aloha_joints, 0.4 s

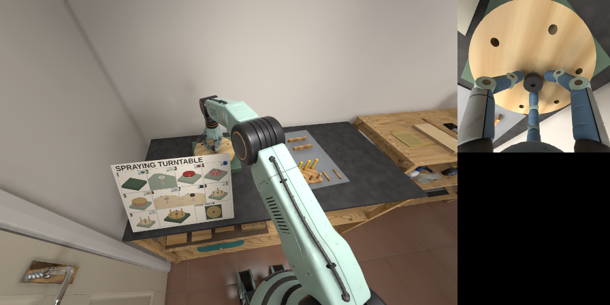R joints -17 53 50 -3 68 6, 630 194 96, 1 0 -100, 98 21 1, 40, tips 0 -28 146, 25 14 146, -24 14 146. Torso joints 274. Base. Camera 51 199 692, 66 -10 -74, -14 -99 0
[-0.295, 0.933, 0.872, -0.047, 1.195, 0.098, 0.28, 0.000, -0.028, 0.146, 0.025, 0.014, 0.146, -0.024, 0.014, 0.146, 0.274, 0.000, 0.000, 0.000]

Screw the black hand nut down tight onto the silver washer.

[-0.297, 0.932, 0.872, -0.054, 1.197, -0.863, 0.29, 0.000, -0.028, 0.146, 0.024, 0.014, 0.146, -0.024, 0.014, 0.146, 0.274, 0.000, 0.000, 0.000]
